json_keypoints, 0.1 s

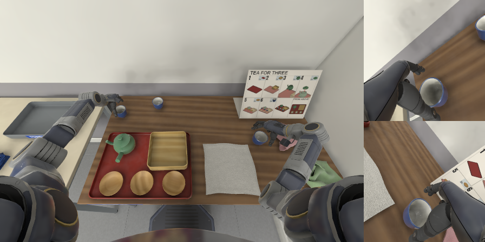R 473 -437 76, 5 3 -100, 88 48 5, 96, tips 15 -12 123, 24 106 124, 6 106 125, -10 40 66, -21 39 59. L 670 394 85, 6 -1 -100, -100 1 -6, 96, tips 15 12 123, 24 -105 125, 6 -106 125, -10 -40 66, -21 -39 60. Base. Head 0 54. Camera 107 0 730, 58 0 -82, 0 -100 0
{"right": {"points": [467.1, -440.8, 196.3, 421.6, -464.8, 73.3, 523.5, -409.7, 79.6], "thumb": [14.6, -11.8, 123.0], "index": [23.9, 105.7, 124.3], "middle": [6.4, 105.9, 125.4], "ring": [-9.9, 40.2, 65.9], "little": [-21.4, 39.1, 59.4]}, "left": {"points": [663.2, 395.0, 204.7, 612.5, 394.9, 81.5, 728.2, 393.9, 88.4], "thumb": [15.2, 12.2, 123.0], "index": [23.5, -104.8, 124.6], "middle": [6.0, -106.2, 125.0], "ring": [-10.0, -39.9, 65.8], "little": [-21.5, -38.8, 59.6]}, "base": [0.0, 0.0, 0.000], "head": [-0.002, 0.951]}

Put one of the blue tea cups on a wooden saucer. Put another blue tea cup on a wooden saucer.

{"right": {"points": [466.9, -440.6, 183.2, 421.6, -464.8, 60.2, 523.4, -409.8, 66.5], "thumb": [14.7, -11.4, 123.5], "index": [23.8, 105.3, 124.8], "middle": [6.3, 105.8, 125.3], "ring": [-10.0, 39.9, 65.5], "little": [-20.7, 39.1, 58.8]}, "left": {"points": [663.6, 394.0, 187.9, 612.8, 394.5, 64.6, 728.6, 394.4, 71.5], "thumb": [15.4, 11.6, 123.1], "index": [23.6, -106.1, 124.5], "middle": [6.0, -105.7, 124.8], "ring": [-10.1, -40.0, 65.1], "little": [-21.3, -38.8, 59.7]}, "base": [-0.1, 0.1, 0.000]}
